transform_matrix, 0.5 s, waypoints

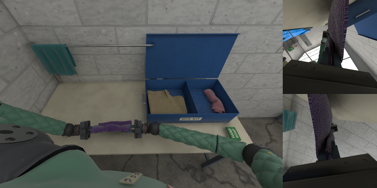R 407 258 124, -37 93 0, -72 -28 -64, 12. L 353 395 122, 36 -93 0, 72 28 64, 11. Base. Head 20 49. Camera 133 34 859, 61 22 -76, 34 -94 0
right matrix: 0.593 -0.717 -0.366 0.407 0.234 -0.281 0.931 0.258 -0.770 -0.637 0.002 0.124; gripper: 0.012
left matrix: 0.595 0.717 0.363 0.353 0.231 0.280 -0.932 0.395 -0.769 0.639 0.001 0.122; gripper: 0.011
base: 0.000 0.000 0.000
head: 0.351 0.851

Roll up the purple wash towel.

right matrix: 0.828 -0.424 -0.368 0.404 0.329 -0.165 0.930 0.257 -0.455 -0.891 0.003 0.121; gripper: 0.008
left matrix: 0.829 0.427 0.362 0.350 0.324 0.163 -0.932 0.395 -0.457 0.890 -0.003 0.120; gripper: 0.008
